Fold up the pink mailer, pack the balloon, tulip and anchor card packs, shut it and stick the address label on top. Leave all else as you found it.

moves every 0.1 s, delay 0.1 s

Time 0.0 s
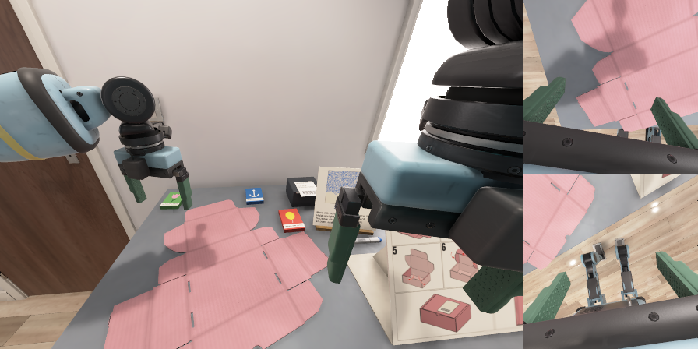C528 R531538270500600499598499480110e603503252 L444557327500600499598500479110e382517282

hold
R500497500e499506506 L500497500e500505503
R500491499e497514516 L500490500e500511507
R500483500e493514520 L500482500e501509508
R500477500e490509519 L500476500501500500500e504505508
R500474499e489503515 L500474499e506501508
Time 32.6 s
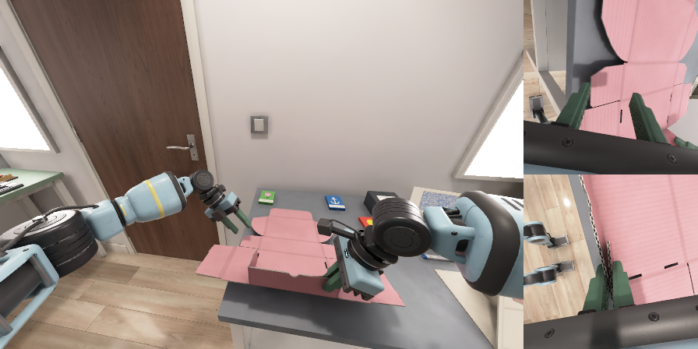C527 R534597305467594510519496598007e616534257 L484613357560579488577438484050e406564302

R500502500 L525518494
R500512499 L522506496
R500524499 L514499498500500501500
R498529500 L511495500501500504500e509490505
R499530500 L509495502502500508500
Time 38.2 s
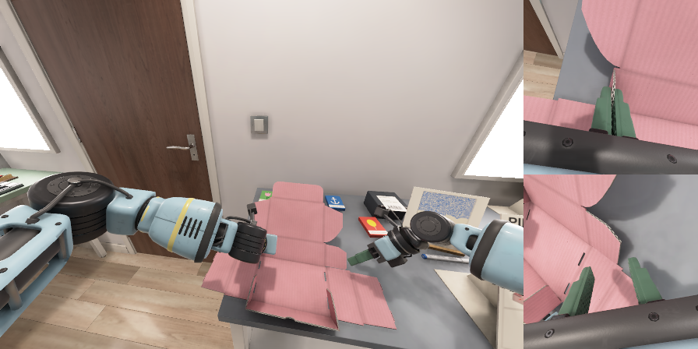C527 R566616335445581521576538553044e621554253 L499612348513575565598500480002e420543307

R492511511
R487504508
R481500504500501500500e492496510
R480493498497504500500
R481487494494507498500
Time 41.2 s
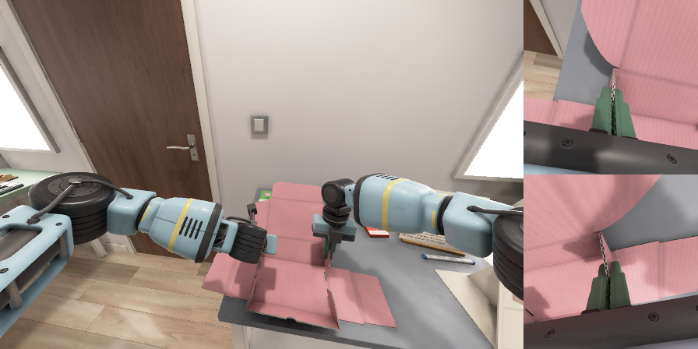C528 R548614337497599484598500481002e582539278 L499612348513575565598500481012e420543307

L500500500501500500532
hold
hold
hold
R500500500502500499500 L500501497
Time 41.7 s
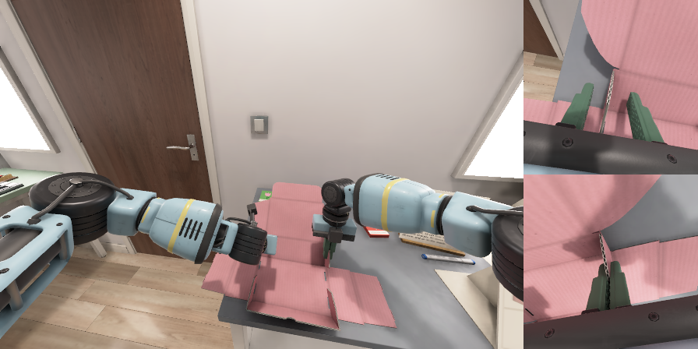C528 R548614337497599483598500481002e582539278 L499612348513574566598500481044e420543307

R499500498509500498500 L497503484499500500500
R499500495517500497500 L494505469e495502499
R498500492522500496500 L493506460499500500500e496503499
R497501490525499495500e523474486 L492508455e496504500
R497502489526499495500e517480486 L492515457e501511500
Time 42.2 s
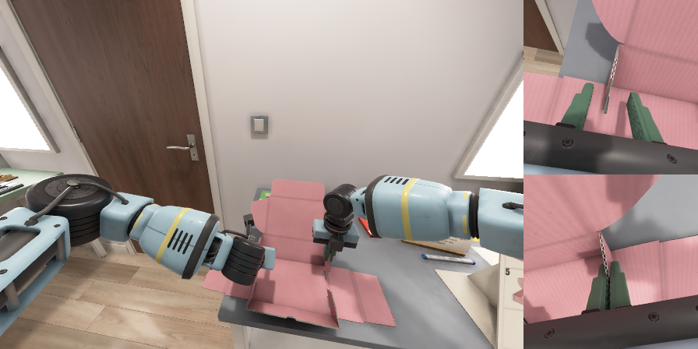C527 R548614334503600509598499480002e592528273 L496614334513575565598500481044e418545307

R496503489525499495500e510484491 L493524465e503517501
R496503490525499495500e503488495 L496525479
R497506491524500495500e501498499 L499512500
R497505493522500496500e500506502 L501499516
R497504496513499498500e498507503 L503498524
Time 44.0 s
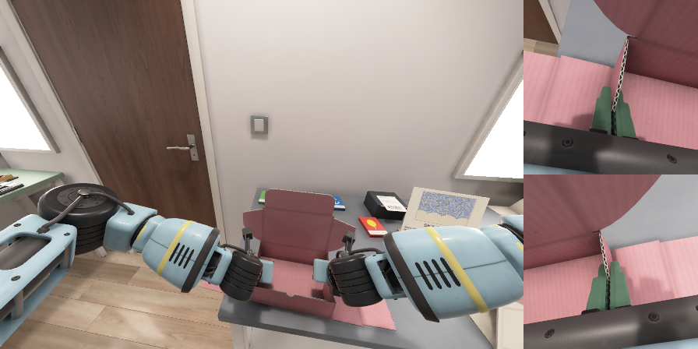C527 R547618328512580559598500480002e596526271 L496623335513577562598500480002e419549307

R500496500501500501500 L501505501500500500500
R501478499502499505500e522499487
R503460497501499509500e540501475
R515457493501500511500
R526463489501500512500
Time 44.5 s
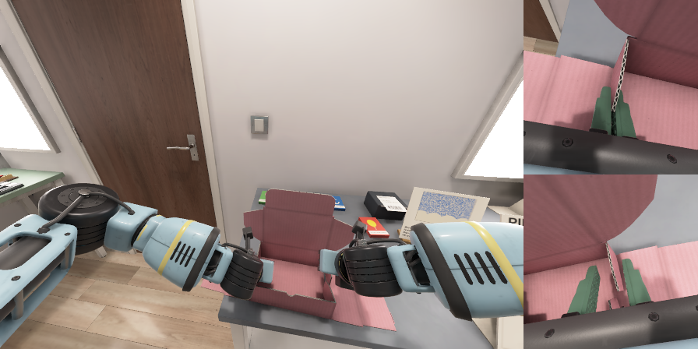C527 R549604325502580560597511481030e609525261 L496623335513578561598500480002e419548307

R534469486501499512500
R539475485501499511470 L500503501501500498500
R541479486501500511500e540511445 L499503501500500491500
R542480487500500511500 L498503501498500482500
R543481491500500511500e527518447 L498504501497499475500
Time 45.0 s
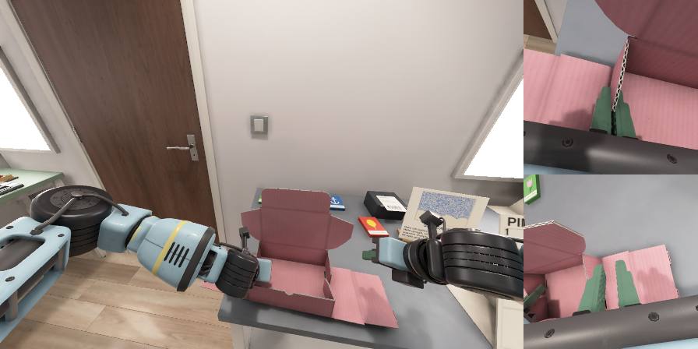C527 R570590318484577561593533482000e632527232 L496624336523577559597486480002e412551305

R541483495500500510500e520518454 L497504501496499473500
R523489499500500506500e509511477 L497504501497500474500
R501496502e501501498 L497504501497500478500
R486502504 L497504501499500487500
R481504505
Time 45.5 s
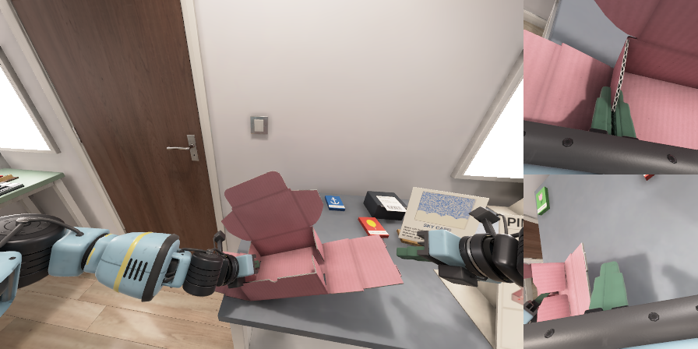C527 R578585317476575562589542483000e637532222 L495624336552566554584448484002e395559297

R478506505 L500503501502500502500
R477508505500500500510 L501503501502500506500
R479512504 L502503501503500511500
R481517503500499500517 L503503501504500515500
R484517504e493502516 L502503501505500519500e530487515
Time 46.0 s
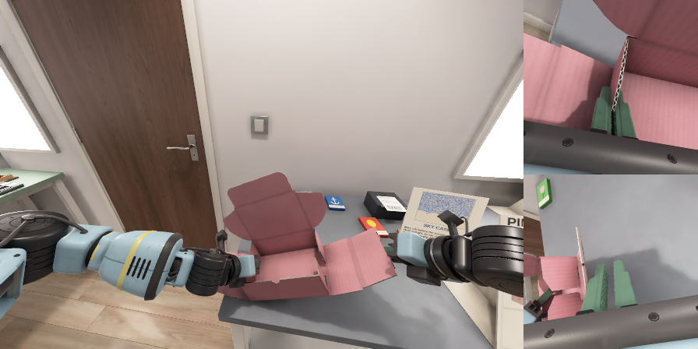C527 R567590319477575561589542483021e633532232 L495624336542572556590461482002e400556300

R484517503500500500509 L502503501505500520500
R481515503 L502504501505500519500
R479513505500500500504 L502504501505499518500
R478511505 L501504501504499515500e530493508
R478510505501500500508 L501504501504499511500
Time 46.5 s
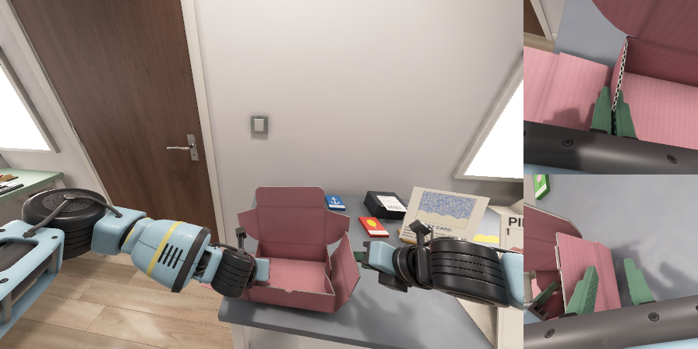C527 R556598321477576561589542483034e628534242 L496623335517578561598494480002e416549306

R475507507501500501500e485502522 L500504502503500507500
R473506508500500502518e483502523
R477510507500500503500
R483518504501500504500
R488518503
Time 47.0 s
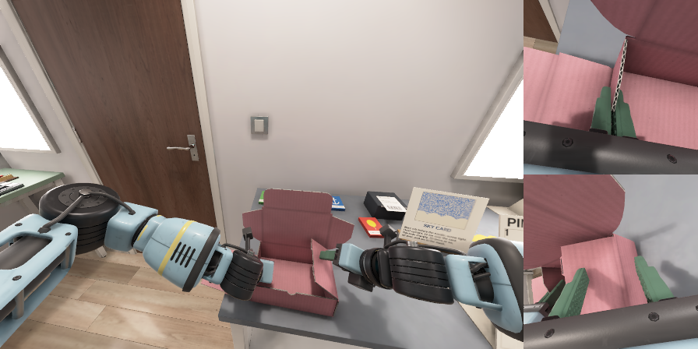C527 R544604325474574563587545483060e622539252 L496624336513578562598500480002e419548307

R490517502500499499500
R493515501499500497500
R496513501499500496490 L499503501
R499512500499500491500
R498513500498500485490e481493519
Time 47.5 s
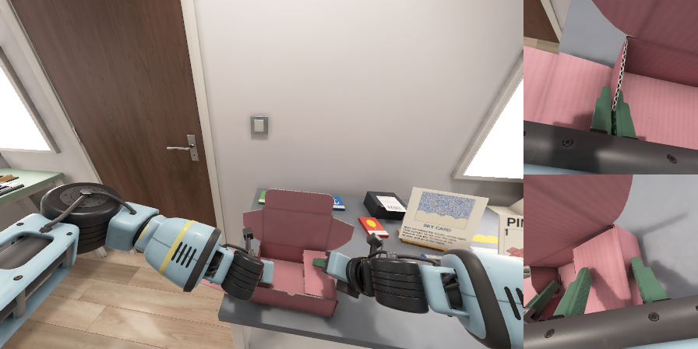C527 R542610325480575563591539483050e617543257 L496624336512578562598500481003e419548307

R500516500496500481500e475489523
R499518500495499481492e471491524
R501521500494499482500
R500522500494499486496
R501521500495500491500
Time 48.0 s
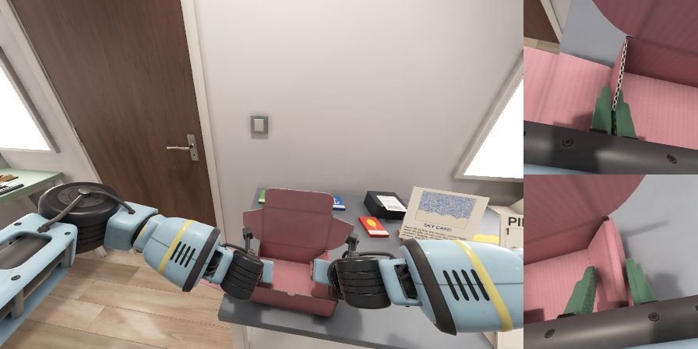C527 R543618325509582556598503481034e604538268 L496623335512577562598500481002e419548307

R500518500496500496500
R500510500
R500504500499500500500
hold
R500501501
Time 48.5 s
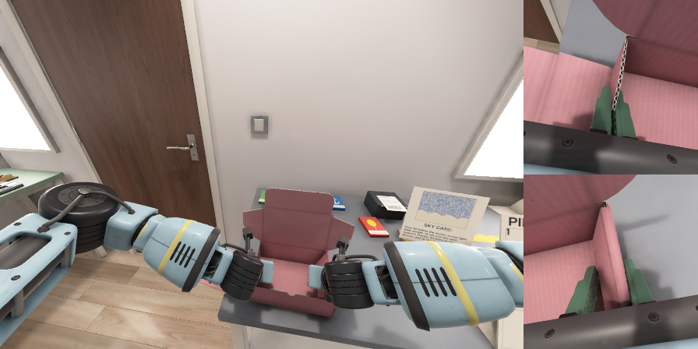C527 R543622324511584554598500481034e601540270 L496623335512577562598500481002e419548307

hold
L500500501500500500500
hold
R500500500
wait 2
R506500500500500500481 L501502500
R510501499500500500490 L501504500501501499500
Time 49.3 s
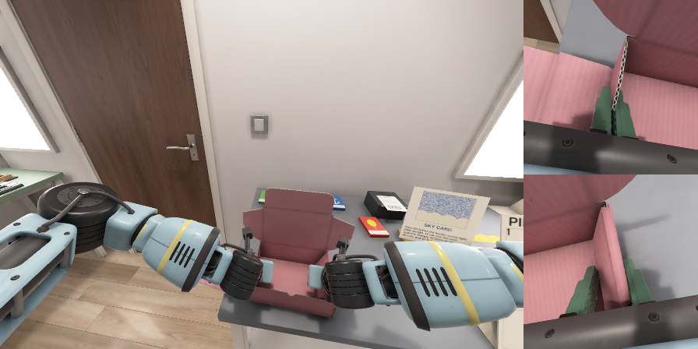C528 R543622324510584554598500481033e602540269 L496623335512577562598500481002e419548307

R508501500500500500490
R502501500499500500492
R501501501499500499485 L500504500501500500500
R501500501500500499500
hold
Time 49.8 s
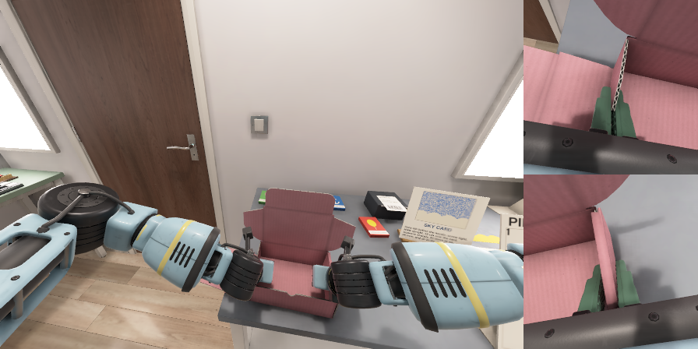C527 R546622324511584553598500481009e603540268 L496623335512577562598500480002e419548307

R499500500
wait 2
R500505500500500499508
R500509500499500497500
R501514500499500496500
R501517499499500495500
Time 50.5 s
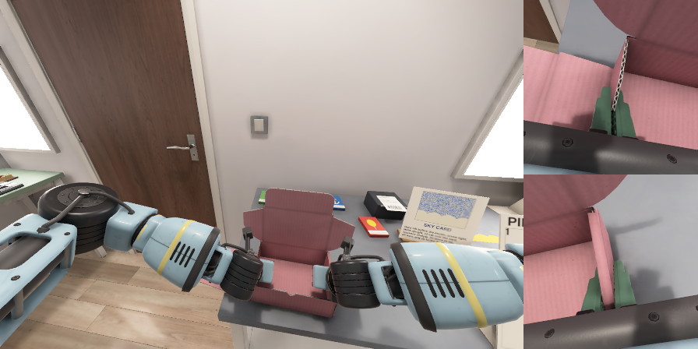C527 R546622324512584553598498481010e603541269 L496623336512577562598500480002e419548307

R501517499
R501516500499501496508
hold
hold
R501515501 L500503499
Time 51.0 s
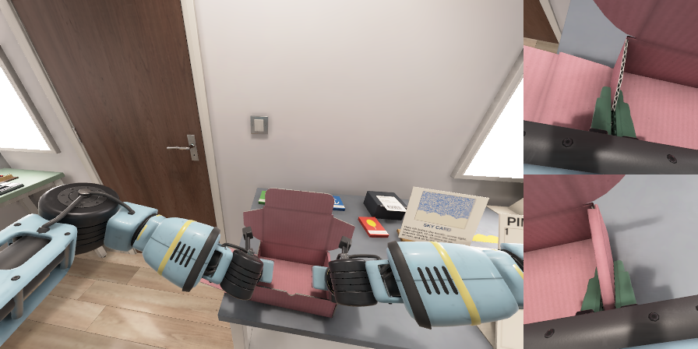C527 R546623324512585551598497482010e602541270 L496623336512577562598500480002e419548307

R501516501 L500502498
hold
R501514501502501497500
hold
hold
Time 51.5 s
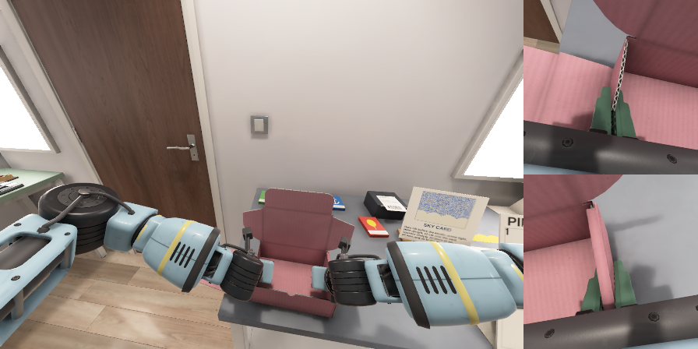C527 R546624324512585551598497482010e602541270 L496623335512577562598500481002e419548307

hold
L500501501500500500500
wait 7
R501507501501501498490 L500501501500500500528
R500501500500500499500 L500498501500500499500
R500499500 L500482499499501496500
L499463497498501492500
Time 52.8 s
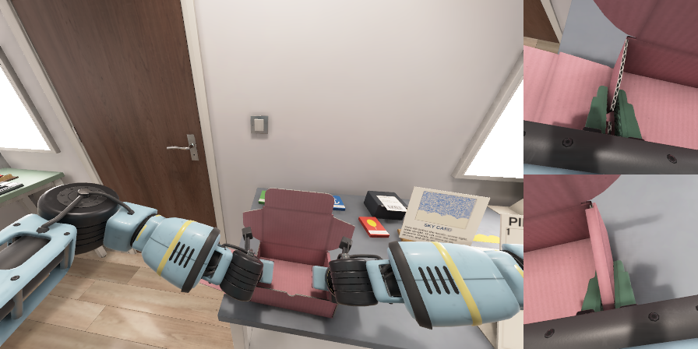C528 R546623323512585551598498482009e603541269 L496620334514578561598497480030e417547306

L495455496497501491500e472476492
L491457498496501491500e469475489
R500502501500499499500 L481464501495500491500e462482485
L470471503495500491500e454490479
R501501499 L463477503496501491500e448494472
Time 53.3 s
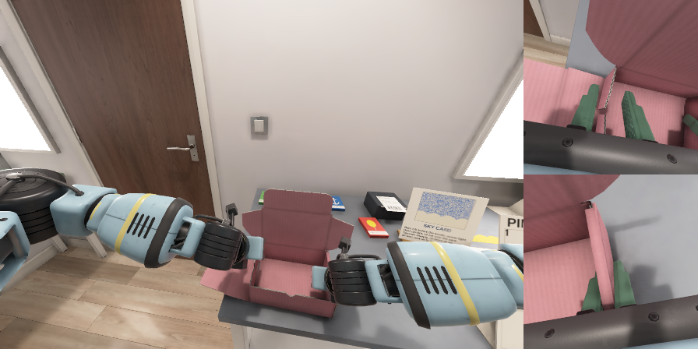C528 R546623323511586551598498482009e603540268 L489599334527578556596481480030e397536299

R501499501501500499500 L461476505497501491470
R502501500502500508500 L460482506496500492500
R503502499504500518500 L461483507496500492500
R504500499505500524500e535515472 L462482509496500492500
R504500499506500526500e535517468 L464484510496500492500
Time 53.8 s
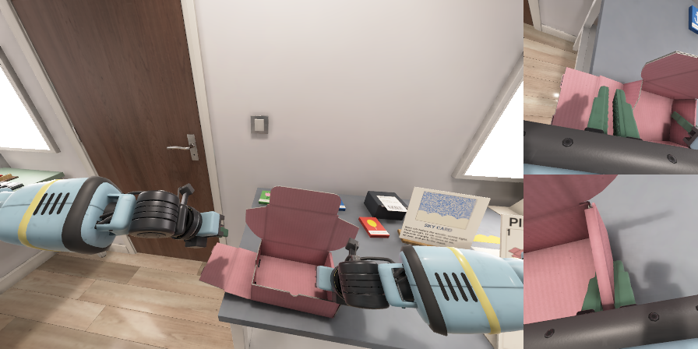C528 R547624323497584554597515482009e613545261 L468588337541576550591464481000e372537280

R503500500506500525500 L481491507
R503501500505500521500 L501497502
R503501500503500513500 L514502498500501500500
L519504496
R499500501501500497500 L522506496e514497516
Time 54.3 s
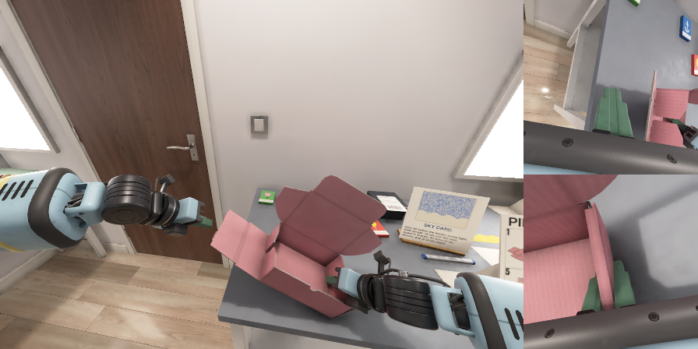C528 R548624323468574559585550484009e623552250 L464585339546575548589458482000e371537279

R499501501500500493500 L523508496500500500510e516497518
R498501501498500489500 L521513496e514500515
R498501501497500485500 L517516496500500500520
R497500501497500481500e478484524 L515516497
R497500501497500480500 L515516497500500500508
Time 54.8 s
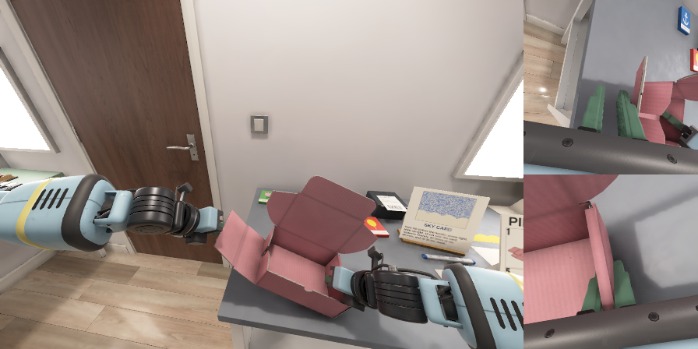C528 R547623323483581556593532483009e616546258 L475591337545575548589458482021e379537287

R498501501497500480500 L518515497
R498501501497500482500e472488522 L521514496500500500505
R499501501497500485500 L523511496
R499501500498500489500 L523510496500500500508
R499501500499500494500 L526507497500500499500e523503515
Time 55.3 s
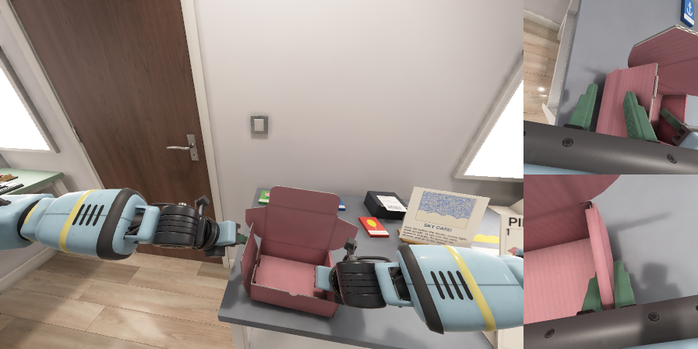C528 R546624324510585551598500482009e603541269 L486599335545575548589458482041e388541294

L528506497500500498518
L523510497500500497500
L517516497499500496500
L512519498499500498500
L509517498500500501500
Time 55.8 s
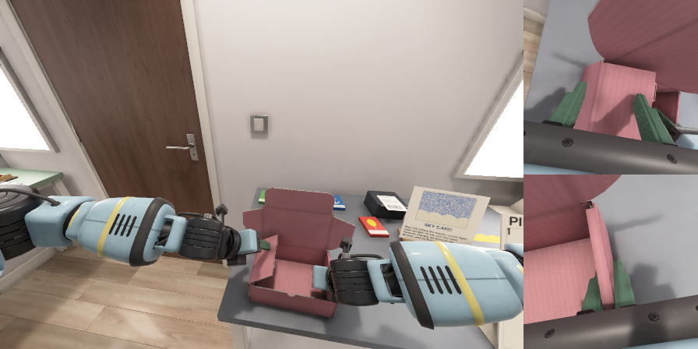C527 R546623323511586550598498482009e603541269 L498604333548574547587454483060e397546300

L506515498501500502500
L504512499501500504490
L501511500502500509500e517495507
R500500501 L500511500504500515485
L499513500504500519500
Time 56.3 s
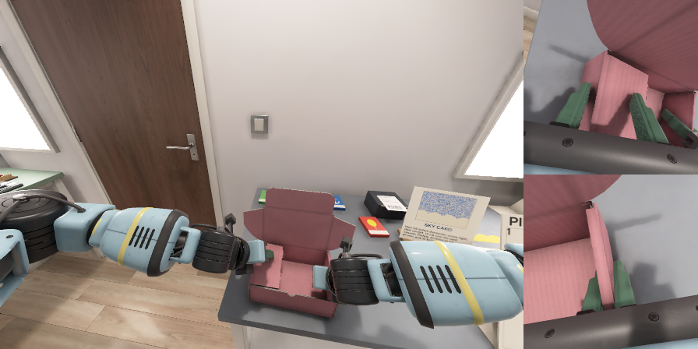C527 R547624324512586550598498481009e603541269 L499612333537577552593468482042e405546303

L500515499503501519494
L499518500502501518500
L499521500500500516496e529499507
L499520501499500511500e521502504
L499517501498501505500e511503502
